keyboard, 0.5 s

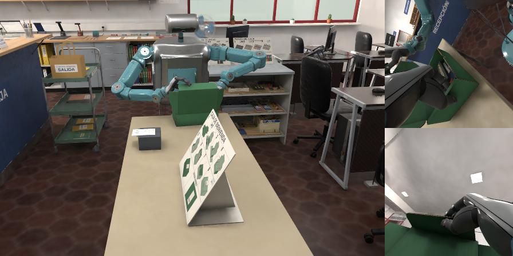R -22 474 1740, 91 11 -41, 3 -98 -19, 0, tips 19 45 123, 21 56 126, 4 56 126. L 123 655 1870, 6 94 -34, 98 0 19, 3, tips 15 -36 124, 21 -54 126, 4 -55 125. Base. Camera 715, 0 39 92, 100 0 0

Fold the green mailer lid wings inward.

R> a2 r24 w11 i11 j2 thumb 1 1 0 index -1 1 1 L> x3
